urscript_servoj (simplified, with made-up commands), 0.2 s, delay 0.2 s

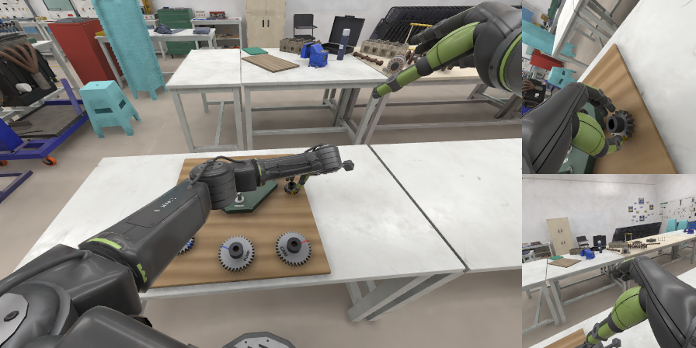R joints 97 38 -53 126 46 -92 108, 477 -69 480, 57 58 -58, 82 -41 39, 96, tips 15 -12 123, 21 106 124, 4 106 125, -13 107 122, -28 104 102. L joints 72 3 -80 58 31 -97 77, 607 77 47, -13 24 -96, -86 -50 -1, 40, tips 15 -19 125, 24 -74 125, 6 -75 125, -10 -40 66, -21 -39 60. Torso joints 392. Base. Camera 102 25 566, 69 23 -69, 32 -95 0
right: servoj([1.6894, 0.6609, -0.9167, 2.1989, 0.7973, -1.6085, 1.8815])
right: rq_move(0)
right: set_thumb([0.015, -0.012, 0.123])
right: set_index([0.021, 0.106, 0.124])
right: set_middle([0.004, 0.106, 0.125])
right: set_ring([-0.013, 0.107, 0.122])
right: set_little([-0.028, 0.104, 0.102])
left: servoj([1.2622, 0.0550, -1.4020, 1.0153, 0.5432, -1.6913, 1.3473])
left: rq_move(149)
left: set_thumb([0.015, -0.019, 0.125])
left: set_index([0.024, -0.074, 0.125])
left: set_middle([0.006, -0.075, 0.125])
left: set_ring([-0.010, -0.040, 0.066])
left: set_little([-0.021, -0.039, 0.060])
set_torso([0.392])
set_base([0.000, 0.000, 0.0000])

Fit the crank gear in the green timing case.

left: servoj([1.2622, 0.0510, -1.4020, 1.0104, 0.5426, -1.6903, 1.3471])
left: rq_move(193)
left: set_thumb([0.015, -0.027, 0.125])
left: set_index([0.024, -0.064, 0.125])
left: set_middle([0.006, -0.066, 0.125])
left: set_little([-0.021, -0.038, 0.060])
set_base([0.000, 0.000, 0.0001])
